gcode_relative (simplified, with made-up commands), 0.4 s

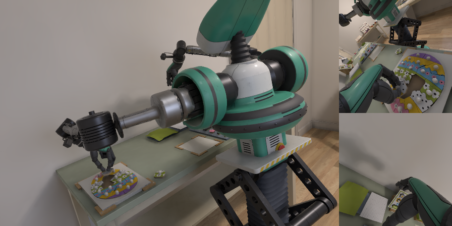R 604 -47 1122, 0 0 -100, 100 0 0, 96, tips 15 -12 123, 21 106 124, 4 106 125, -13 107 122, -28 104 102. L 366 473 912, 0 0 -100, 33 94 0, 6, tips 15 -35 124, 24 -56 125, 7 -57 125, -10 -41 61, -21 -40 55. Base. Camera -553 618 1354, 85 -44 -28, -50 -85 -17

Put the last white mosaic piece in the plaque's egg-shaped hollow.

T2 G91 G1 X-0.1 Y2.5 Z-10.4 A0.1 B-0.1 C-1.0 S0.0
